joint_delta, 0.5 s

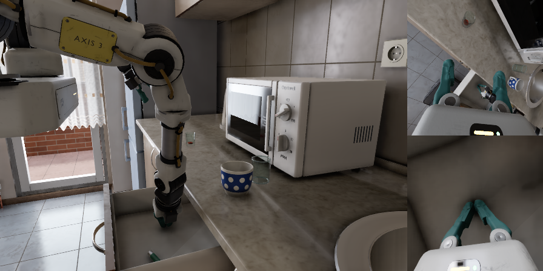R joints 0 97 24 83 -124 -3 -151, 367 43 744, -1 44 -90, 100 3 1, 0. L joints 95 30 61 142 -149 5 -42, 384 329 1086, 57 0 -82, 45 -83 32, 72. Torso joints 818. Camera 245 -657 1178, 32 92 -24, 95 -33 -1

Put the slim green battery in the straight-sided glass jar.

R363379405622595597516534 L501502500501499502499500
